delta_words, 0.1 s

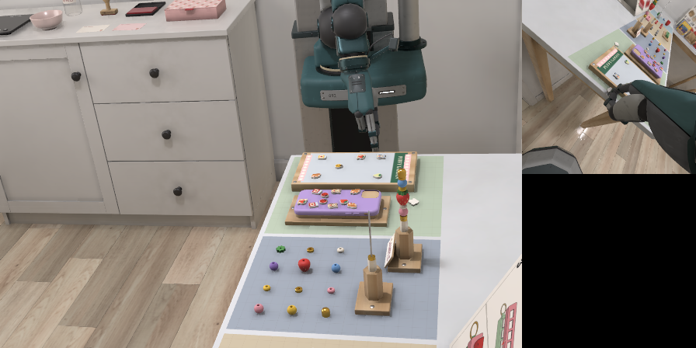R 149 708 1491, 13 97 22, -18 24 -95, 0, tips 32 79 94, 29 109 122, 6 40 64. Camera 733, -6 46 88, 99 12 0

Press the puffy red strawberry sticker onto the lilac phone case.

R right 0 tipaway 0t500500500i500502499m500499500
